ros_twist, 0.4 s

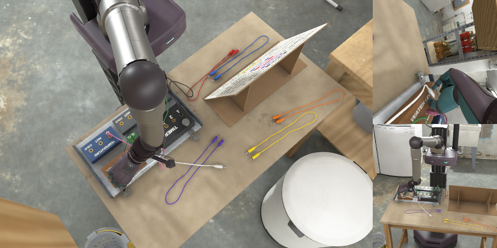R 307 -284 47, -45 -25 -86, 42 -91 4, 13, tips 14 27 124, 15 65 125, 7 43 74, -10 40 66, -22 39 60. Base. Camera 696 -234 1149, -33 21 -92, 63 77 -5

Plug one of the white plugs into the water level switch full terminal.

twist: {linear: {x: 0.005, y: 0.005, z: 0.018}, angular: {x: 0.02, y: -0.07, z: 0.05}}
gripper: {position: 0.013}
thumb: {thumb_x: 0.000, thumb_y: 0.006, thumb_z: 0.000}
index: {index_x: 0.000, index_y: 0.000, index_z: 0.000}
middle: {middle_x: 0.000, middle_y: 0.000, middle_z: 0.000}
ring: {ring_x: 0.000, ring_y: 0.000, ring_z: 0.000}
little: {little_x: 0.000, little_y: 0.000, little_z: 0.000}
cmd_vel: {linear: {x: 0.000, y: 0.000}, angular: {z: 0.000}}
